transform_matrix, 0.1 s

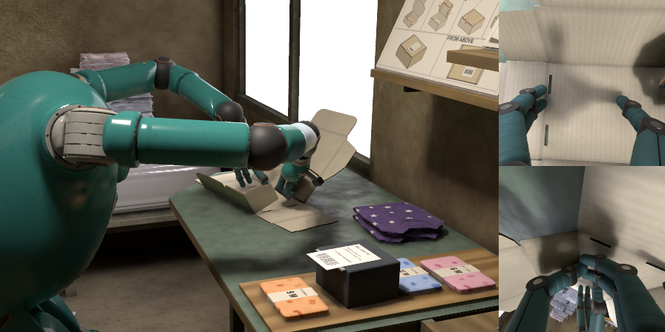R 619 31 38, 13 61 -78, -83 -36 -42, 0, tips 0 0 138, 12 5 142, -12 5 142. L 566 138 21, 37 10 -92, 18 -98 -3, 103, tips 0 60 146, 12 -59 147, -12 -60 146. Base. Camera -75 -1456 571, 35 90 -27, 93 -36 0
right matrix: 0.536 -0.834 0.129 0.619 -0.706 -0.359 0.611 0.031 -0.463 -0.419 -0.781 0.038; gripper: 0.000; thumb: 0.000 0.000 0.138; index: 0.012 0.005 0.142; middle: -0.012 0.005 0.142
left matrix: 0.912 0.181 0.367 0.566 0.155 -0.983 0.099 0.138 0.379 -0.034 -0.925 0.021; gripper: 0.103; thumb: 0.000 0.060 0.146; index: 0.012 -0.059 0.147; middle: -0.012 -0.060 0.146
base: 0.000 0.000 0.000

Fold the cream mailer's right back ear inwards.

right matrix: 0.496 -0.857 0.143 0.625 -0.724 -0.317 0.612 0.038 -0.479 -0.407 -0.778 0.033; gripper: 0.009; thumb: 0.000 -0.015 0.146; index: 0.012 0.014 0.147; middle: -0.012 0.014 0.147
left matrix: 0.922 0.171 0.349 0.563 0.136 -0.983 0.121 0.140 0.364 -0.064 -0.929 0.008; gripper: 0.102; thumb: 0.000 0.059 0.147; middle: -0.012 -0.060 0.147
